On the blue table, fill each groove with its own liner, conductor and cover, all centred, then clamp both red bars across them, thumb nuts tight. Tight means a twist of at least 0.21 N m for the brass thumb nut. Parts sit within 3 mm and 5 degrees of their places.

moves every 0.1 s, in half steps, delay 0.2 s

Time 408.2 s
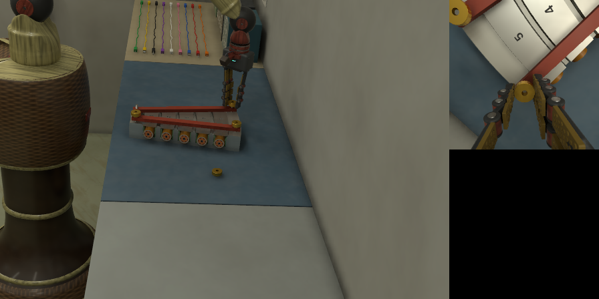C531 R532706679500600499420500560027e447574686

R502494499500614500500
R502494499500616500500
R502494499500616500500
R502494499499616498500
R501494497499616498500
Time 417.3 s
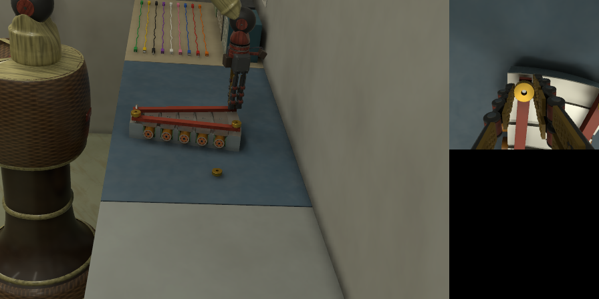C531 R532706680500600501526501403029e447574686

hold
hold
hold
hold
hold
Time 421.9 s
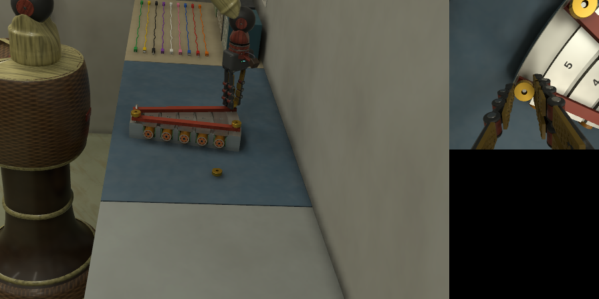C531 R532705679501600500417501444027e446574686

R497496499498616501500
R497496499498616501500
R497496499500616500500
R499496498500616500500
R499496498500616500500
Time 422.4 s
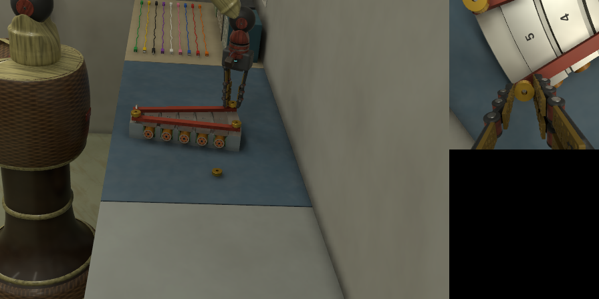C531 R532705679501600499409501541027e447574686

R499496498500616500500
R499494498500616500500
R499494498500616500500
R501494497500616500500
R501494497500616500500
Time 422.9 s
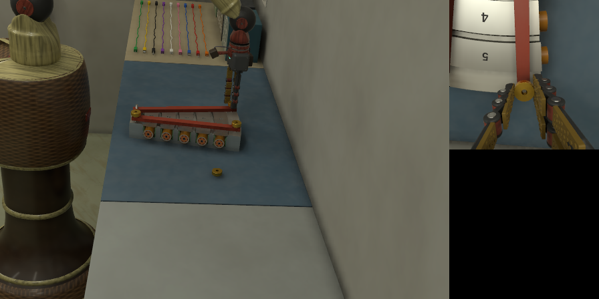C531 R532706680500600499487501599027e447574686

R501494497500616500500
R500494496500616500500
R500494496497616499500
R500494496497616499500
R500494496498616501500
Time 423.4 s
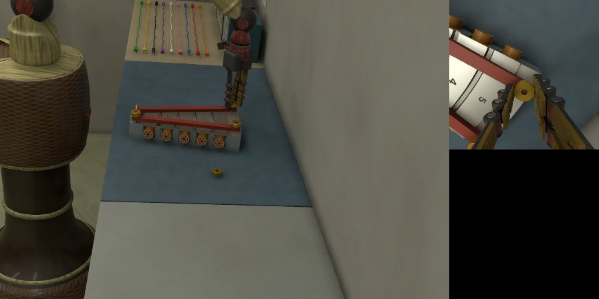C531 R532706680499600500577500563027e447575686

R500494494500616500500
R498494494498616501500
R498494494498616501500
R498494494498616501500
R498494494498616501510
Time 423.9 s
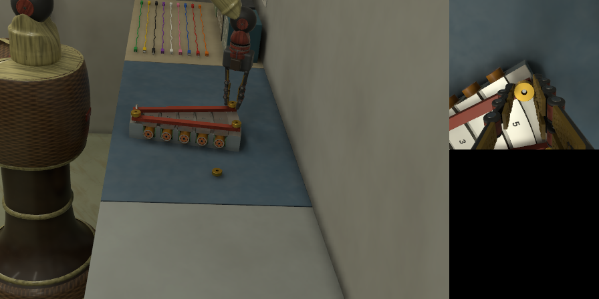C531 R532706680500600501595501468027e447575686

R496494495498616501509
R496494495498608501500
R496494495498570501500
R497496497500530500500
hold
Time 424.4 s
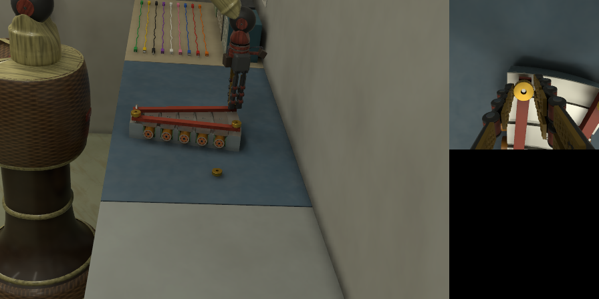C531 R532705679501600500523500403035e447574686

hold
hold
R497496499
hold
hold
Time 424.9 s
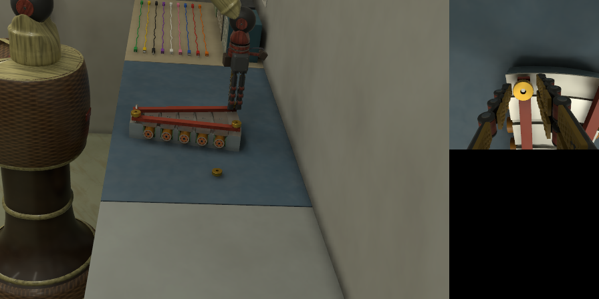C531 R532705679501600501521500402037e447574685

hold
R496472489500486500509
R495452476500468500500
R493452452500442500500
R487474432500420500500
R487490426502406499500
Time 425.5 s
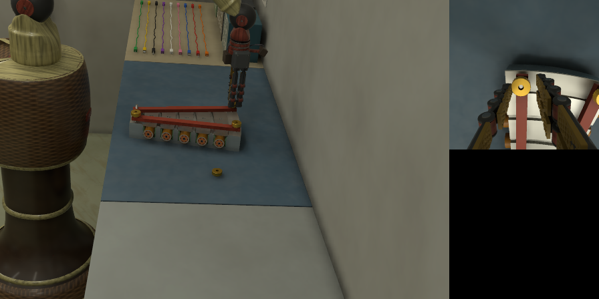C531 R532701677501600500531500405037e445572685

R491494429502404499500
R490496433500404500500
R489496436500404500500
R490496438500404500500
R490496440499404498500
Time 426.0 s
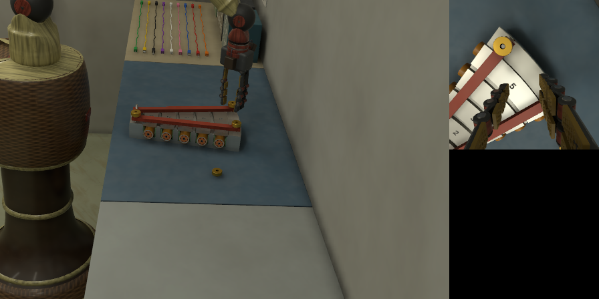C531 R530698660500600501588500453045e443571677

R491496441499402498500
R489496442499402498500
R490496444499404498500
R490498444499404498500
R492496443500404500500
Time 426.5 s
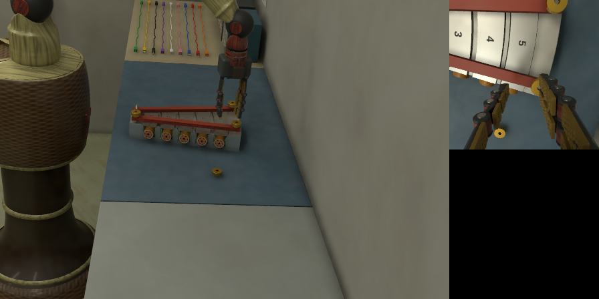C531 R528698645500600501593500536045e443572669

R490498444500404500500
R491496441499404498500
R489496442499404498500
R488496440499404498500
R489498442499404498500
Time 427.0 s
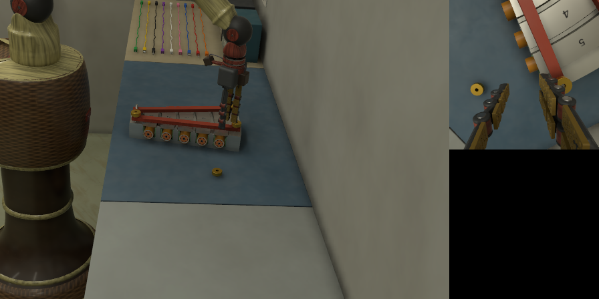C531 R526698630499600501535499594045e442574662

R490500438499404498500
R490504438497404499500
R489518436497404499500
R490532440499406498500
R492552450499424498500
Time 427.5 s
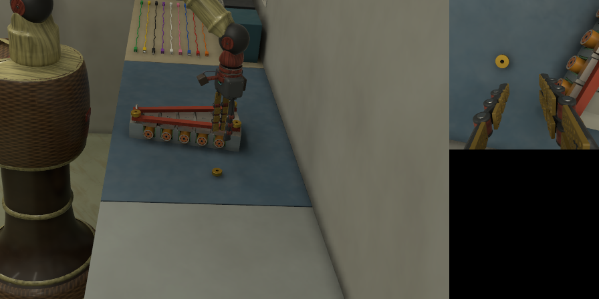C531 R523699614499600500453500588045e442577654

R492566462499446498500
R493566481499472498500
R495554493
R498528501
hold
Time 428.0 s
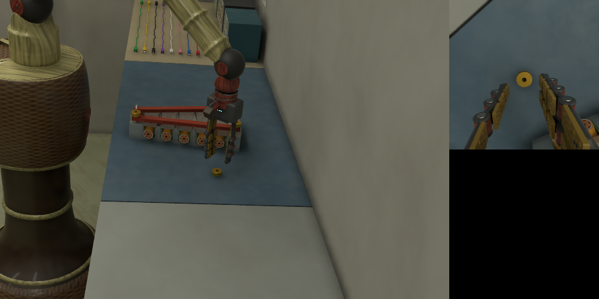C531 R522713602500600501412499548045e445587646

hold
R497496503498500501500
hold
hold
hold
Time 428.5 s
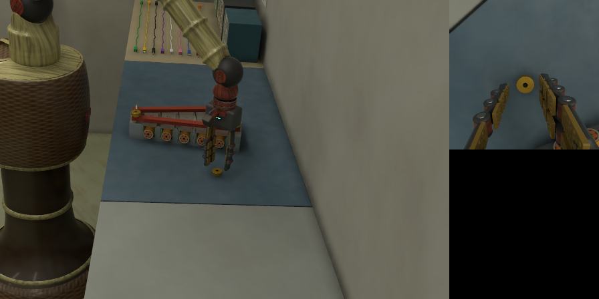C531 R522716602500600500412500548045e446589646

hold
hold
R498496505
hold
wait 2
R497514503
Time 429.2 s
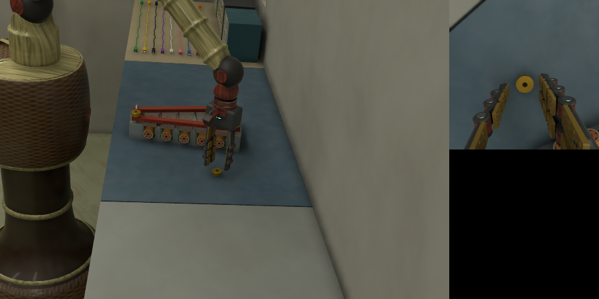C531 R522717602500600499412500548045e446589646

R495530504
R495538504
R499526503499500498474
R497512503
hold
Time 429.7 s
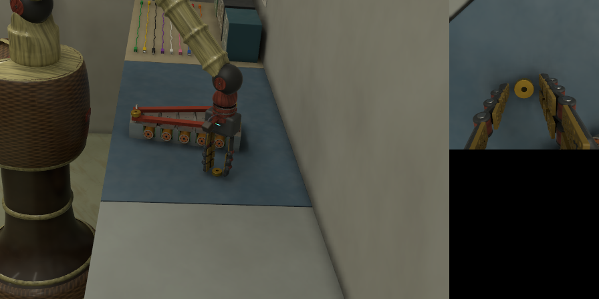C531 R522723602500600500412500548045e447591645

R498494501
hold
hold
hold
hold
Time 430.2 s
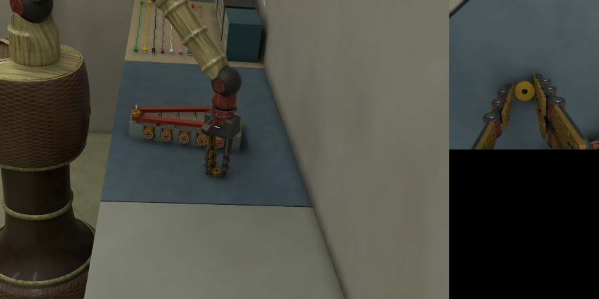C531 R522724603500600499412501548028e448592645

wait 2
R499492503
R499466503
R499432503500498500500
R495398504500488500500
R488384509500476500500
R478384521500466500500
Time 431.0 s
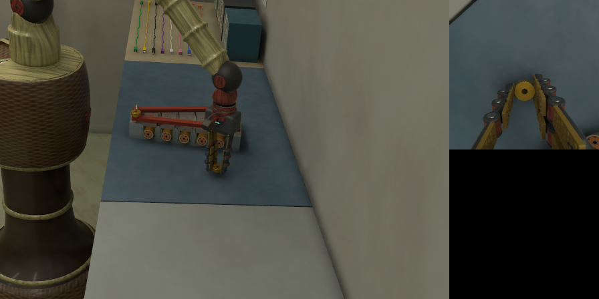C531 R522718603501600499412501548028e446589646

R464394535501460502500
R443416553501456502500
R426438566501452502500
R414464577503450501500
R410480580503448501500
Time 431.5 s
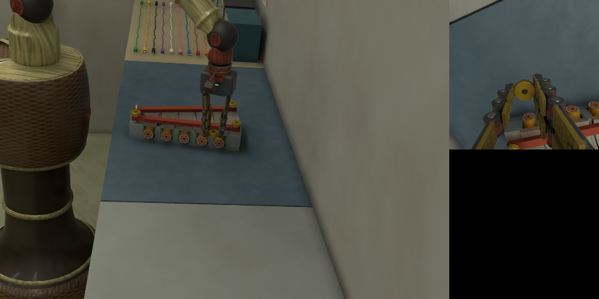C531 R515692609501600499402501520028e434570654

R409494581501448502500
R410498580501446502500
R411498582501446502500
R409498581501448502500
R409496581501450502500
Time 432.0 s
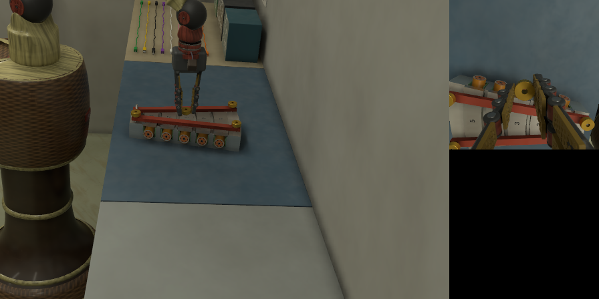C531 R493688628501600499403501475028e418555666

R409496581503450501500
R410496580503452501500
R410498580501456502500
R417500574501462502500
R428506563503468501500
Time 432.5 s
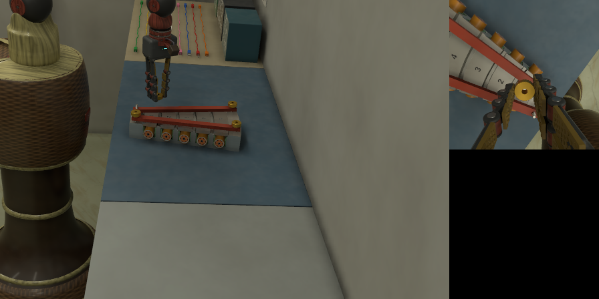C531 R468688651501600500426501433028e397545680

R450516544503478501500
R471522526501488502500
R486516509
hold
R497496499502500499500
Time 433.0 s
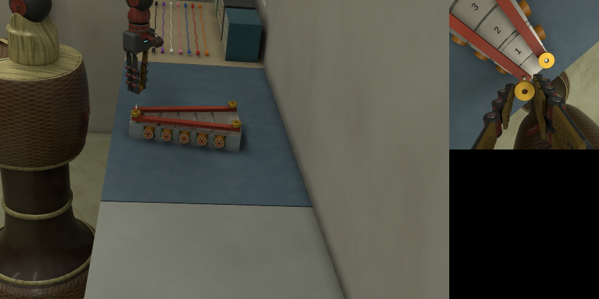C531 R455692663501600500441500419028e390544684

hold
hold
hold
hold
hold
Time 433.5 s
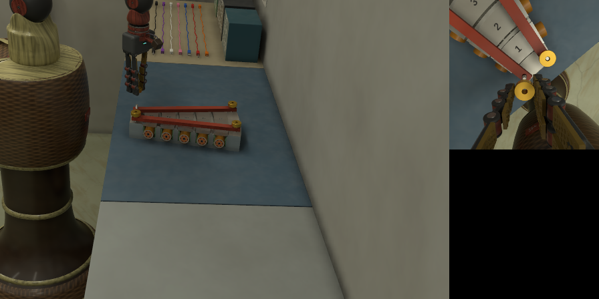C531 R455692663500600500442501419028e390544684

R499500496
hold
hold
hold
hold
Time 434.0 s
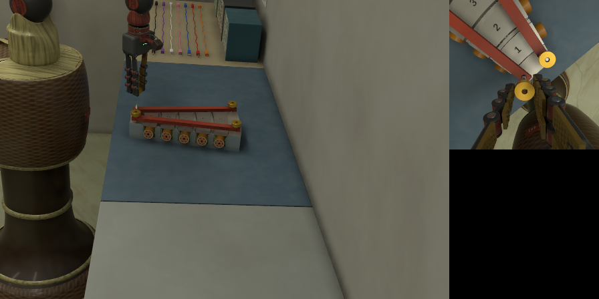C531 R455693663500600500442501419028e391544684

R497524503
R497550503497500499500
R495554504
R498532501499500498500
R496518500
R496512500
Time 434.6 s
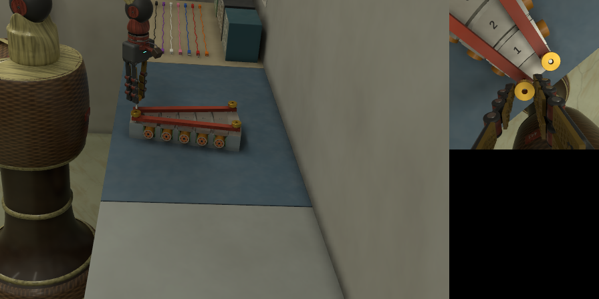C531 R455701663500600499442500419028e396547682

R497506499
hold
hold
hold
R497504499
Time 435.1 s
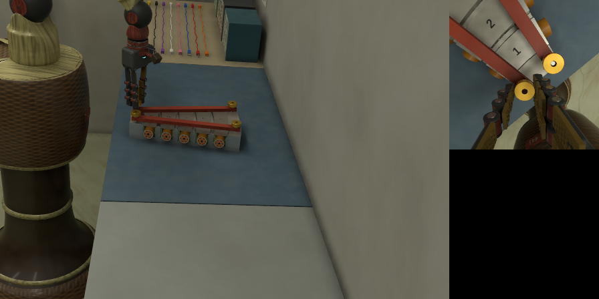C531 R455704663501600500442500419028e399549681

R497510499500508500500
R497510499500544500500
R497506497500586500500
R497506497500612500500
R497506497500616500500
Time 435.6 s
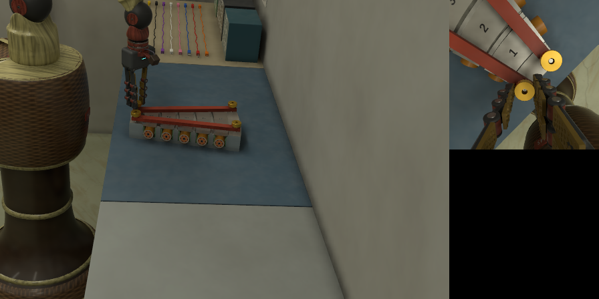C531 R455705663501600500427500431028e400549681

R496506500500616500500
R496506500500618500500
R496506500500618500500
R497506499502618499500
R497506499502616499500
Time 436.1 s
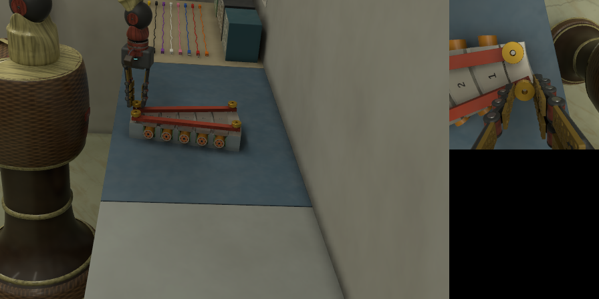C531 R455705663501600499403501525028e400549681

R497506499500618500500
R497506499500618500500
R497506499500618500500
R497504499500616500500
R498504501500616500500
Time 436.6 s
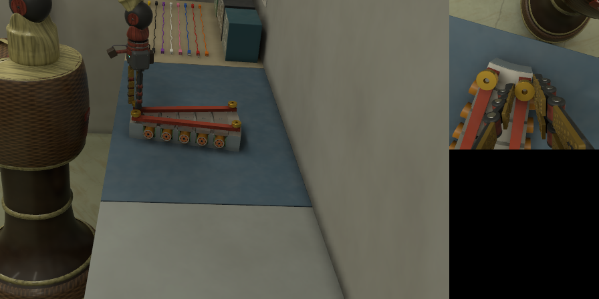C531 R455705663500600499480501598028e400549681

R498504501500618500500
R499504498500618500500
R499504498500618500500
R499504498499618498500
R499504498499618498500
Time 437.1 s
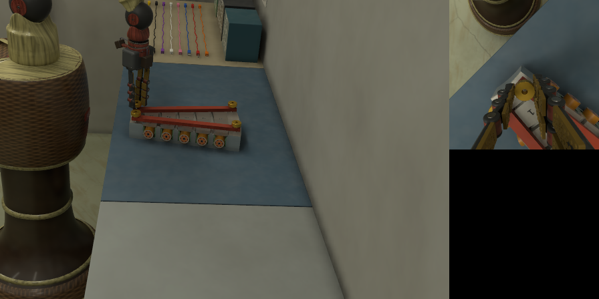C531 R455705663499600500566501576028e400549681

R499504498499616498500
R499504498500616500500
R499504498500616500500
R499504498500618500500
R499504496500618500500
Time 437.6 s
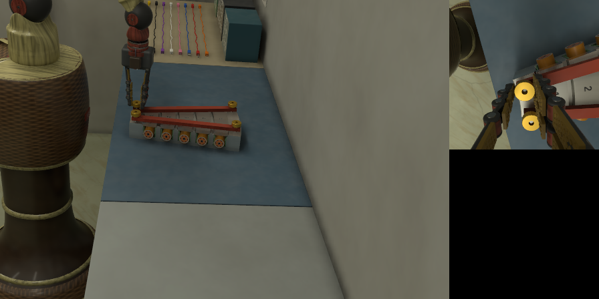C531 R455705663500600500597500474028e400549681

R499504496500618500500
R499504496498616501500
R499504496498616501500
R497504497500610500500
R497504497499574498500
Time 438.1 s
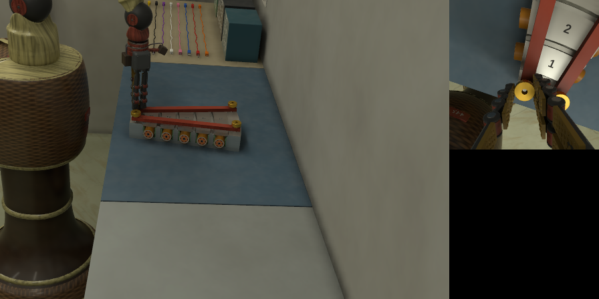C531 R455705663500600500539500408028e401549681

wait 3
R497504497500500500510
R497504497500500500508
hold
hold
R497502497
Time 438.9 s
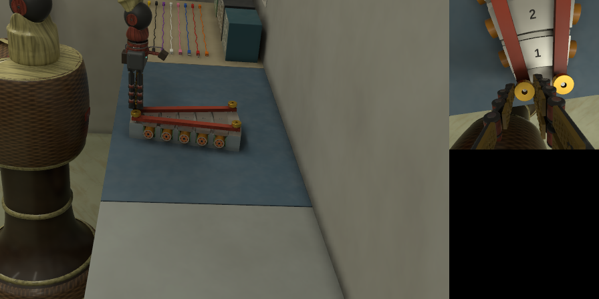C531 R455705663501600500497500400028e400549681

hold
R496496501500476500500
R496496501500434500500
R498498501500400500500
R499498498500386500500
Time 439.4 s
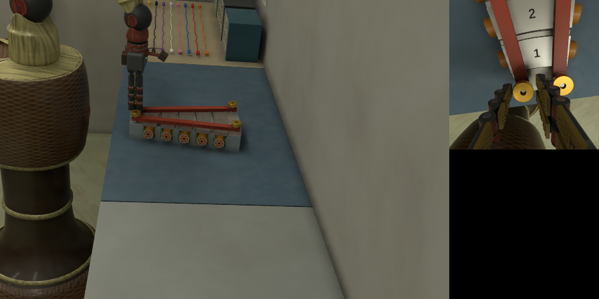C531 R455706663501600500503500400036e401549681

R497498499500384500500
R497496499500384500500
R498496501500384500500
R498498501500384500500
R497498499500384500500
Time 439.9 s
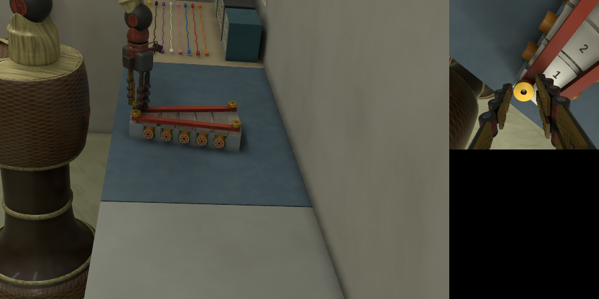C531 R455706663500600500583500444036e401549681

R497498499500384500500
R497496499502384499500
R498496501502384499500
R497498499500386500500
R497498499500384500500
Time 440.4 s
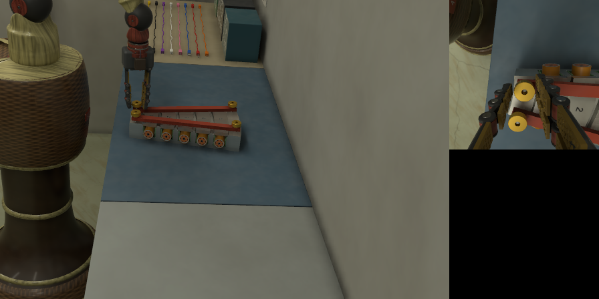C531 R455706663500600500591500541036e401549681

R500498500500384500500
R500496500500384500500
R497498499499384498500
R497498499499386498500
R497498499500386500500
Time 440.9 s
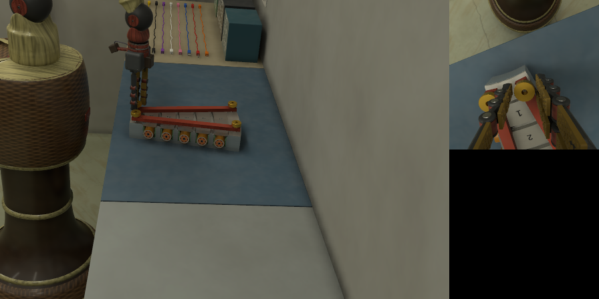C531 R455706663500600499503501600036e401549681

R498496501500384500500
R498498501500384500500
R498498501500384500500
R497498499500384500500
R497496499500384500500
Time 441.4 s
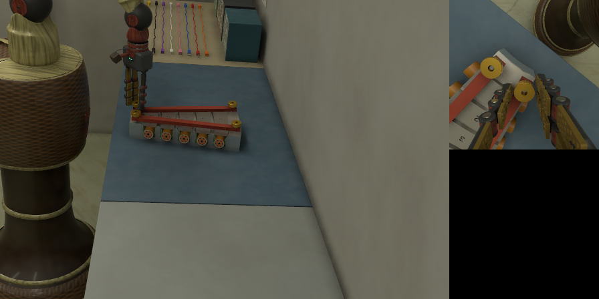C531 R455706663500600499423501563036e401549681

R497496499500386500500
R498498501499384498500
R498498501502384499483
R498498501500384500500
R499496498500410500500
